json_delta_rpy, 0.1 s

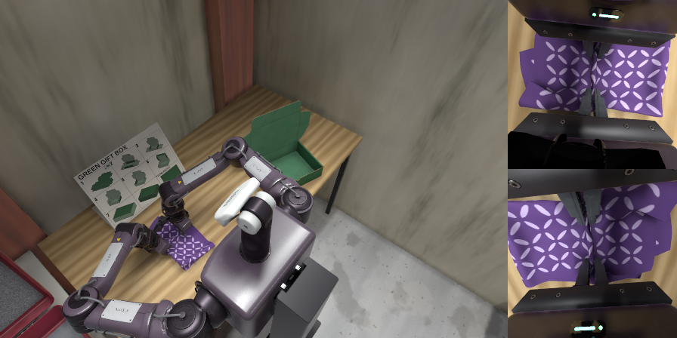R 491 -51 806, 0 0 -100, 100 2 0, 9. L 488 32 807, 0 -39 -92, -100 -2 0, 4. Base. Camera -177 302 2073, 40 -50 -77, -77 -64 1

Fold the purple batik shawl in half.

{"right": {"position": {"x": -0.5, "y": 0.1, "z": 8.7}, "rotation": {"roll": -0.1, "pitch": -0.4, "yaw": 0.0}, "grip": 0.05}, "left": {"position": {"x": 0.0, "y": -0.3, "z": 8.5}, "rotation": {"roll": -0.1, "pitch": -0.3, "yaw": 0.0}}}
